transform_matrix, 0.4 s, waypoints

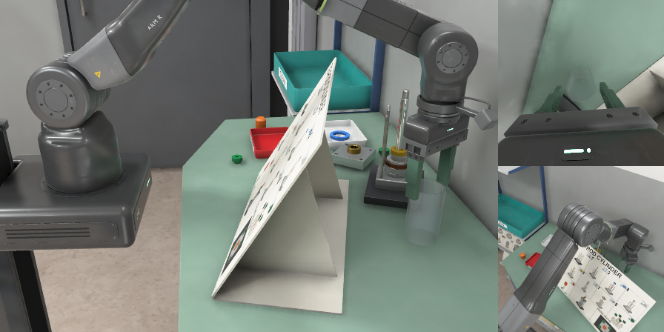R 684 -163 104, 0 0 -100, -81 -58 0, 72. Base. Camera 373 -956 531, 1 90 -44, 100 -2 -2
matrix: 0.584 -0.812 0.001 0.684 -0.812 -0.584 -0.003 -0.163 0.004 0.001 -1.000 0.104; gripper: 0.072
base: 0.000 0.000 0.000

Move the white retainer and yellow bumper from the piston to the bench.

matrix: 0.546 -0.826 0.137 0.725 -0.798 -0.563 -0.212 -0.128 0.253 0.006 -0.968 0.207; gripper: 0.046
